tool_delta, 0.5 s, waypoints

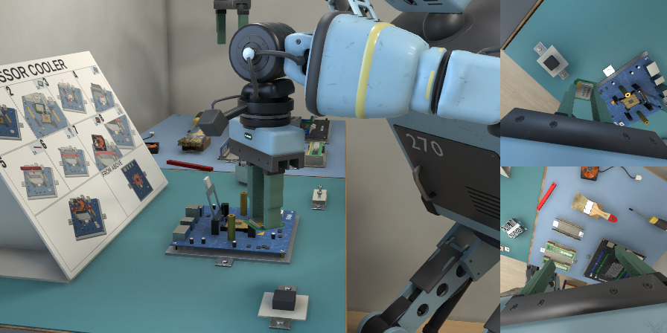R -44 77 1372, 0 100 0, -45 0 89, 110. L 20 259 676, 0 100 -1, -48 1 88, 28. Base. Camera 348, 0 28 96, 100 -1 0

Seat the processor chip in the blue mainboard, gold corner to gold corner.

R500500500500500500500 L472624500500500407494 B500500500
